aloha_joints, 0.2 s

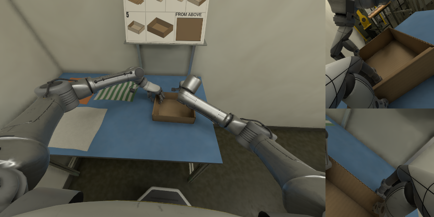R joints 46 24 -52 90 16 -74 58, 735 -68 847, 9 0 -100, 99 7 9, 0, tips 17 43 133, 26 56 134, 8 55 135, -12 55 130. L joints 61 42 -65 82 106 -53 -52, 675 95 831, 1 -10 -100, -1 100 -10, 20, tips 16 -35 133, 25 -70 136, 7 -71 135, -11 -71 131. Torso joints 721. Base. Head 5 50. Camera 133 7 1415, 64 6 -77, 9 -100 0
[1.065, 0.736, -1.132, 1.433, 1.844, -0.931, -0.915, 0.19, 0.016, -0.035, 0.133, 0.025, -0.070, 0.136, 0.007, -0.071, 0.135, -0.011, -0.071, 0.131, 0.800, 0.425, -0.899, 1.575, 0.271, -1.292, 1.018, 0.00, 0.017, 0.043, 0.133, 0.026, 0.056, 0.134, 0.008, 0.055, 0.135, -0.012, 0.055, 0.130, 0.721, 0.000, 0.000, 0.000, 0.086, 0.871]

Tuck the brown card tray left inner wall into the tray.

[1.051, 0.733, -1.116, 1.419, 1.861, -0.930, -0.937, 0.04, 0.017, -0.052, 0.128, 0.024, -0.058, 0.132, 0.007, -0.066, 0.133, -0.011, -0.070, 0.131, 0.801, 0.424, -0.899, 1.573, 0.271, -1.291, 1.019, 0.00, 0.010, 0.075, 0.117, 0.022, 0.043, 0.128, 0.006, 0.043, 0.128, -0.011, 0.052, 0.128, 0.721, 0.000, 0.000, 0.000, 0.087, 0.871]
